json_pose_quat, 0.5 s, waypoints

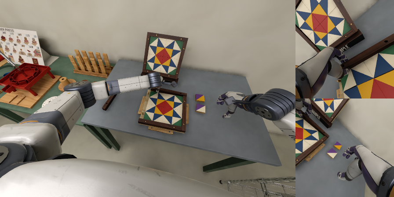R 480 -271 963, 0 0 -100, 100 9 0, 60, tips 15 9 124, 24 85 125, 6 85 126, -10 40 66, -21 39 60. L 641 58 849, 7 0 -100, -100 0 -7, 17, tips 15 -30 124, 24 -62 126, 6 -63 125, -10 -43 56, -22 -42 51. Base. Head 12 53. Camera 121 16 1433, 58 13 -80, 21 -98 0
{"right": {"position": [0.480, -0.271, 0.963], "rotation": [0.002, -0.674, -0.738, 0.001], "gripper": 0.060, "thumb": [0.015, 0.009, 0.124], "index": [0.024, 0.085, 0.125], "middle": [0.006, 0.085, 0.126], "ring": [-0.010, 0.040, 0.066], "little": [-0.021, 0.039, 0.060]}, "left": {"position": [0.641, 0.058, 0.849], "rotation": [0.024, -0.707, 0.706, -0.027], "gripper": 0.017, "thumb": [0.015, -0.030, 0.124], "index": [0.024, -0.062, 0.126], "middle": [0.006, -0.063, 0.125], "ring": [-0.010, -0.043, 0.056], "little": [-0.022, -0.042, 0.051]}, "base": [0.000, 0.000, 0.000], "head": [0.216, 0.930]}

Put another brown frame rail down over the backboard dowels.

{"right": {"position": [0.481, -0.271, 0.962], "thumb": [0.015, 0.010, 0.124]}, "left": {"position": [0.642, 0.058, 0.844], "rotation": [0.000, -0.708, 0.706, -0.003], "gripper": 0.002, "thumb": [0.016, -0.041, 0.121], "index": [0.023, -0.054, 0.123], "middle": [0.005, -0.056, 0.122]}}
